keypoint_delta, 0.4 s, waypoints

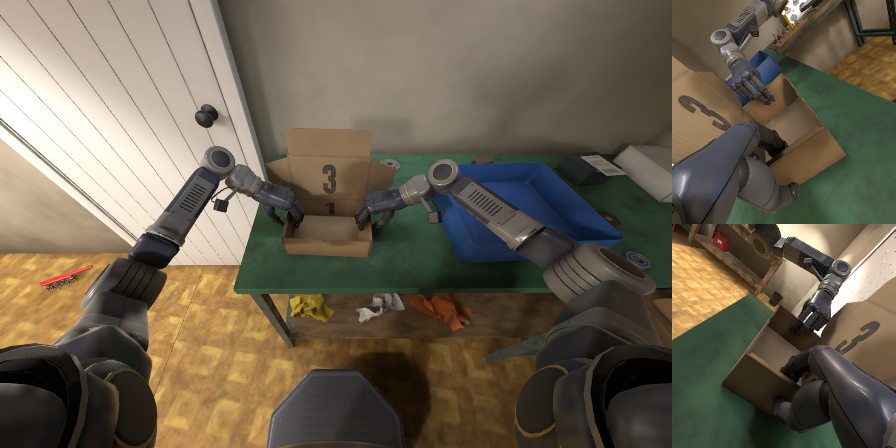R 94 502 414, -24 97 2, -97 -24 5, 14, tips 16 37 122, 23 65 125, 6 65 125, -10 41 59, -22 40 54. L -139 502 430, 15 99 1, -99 15 5, 31, tips 15 -23 125, 24 -69 125, 7 -70 126, -10 -40 66, -21 -39 59. Base. Head 0 50. Camera 554, 0 76 64, 100 0 0

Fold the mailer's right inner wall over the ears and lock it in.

R482510502524500497550513496t502516494i499489497m499488496r499501498l501501498 L502509502493500495502500494t500500500i500500500m500500500r501499505l500500500 B500500500
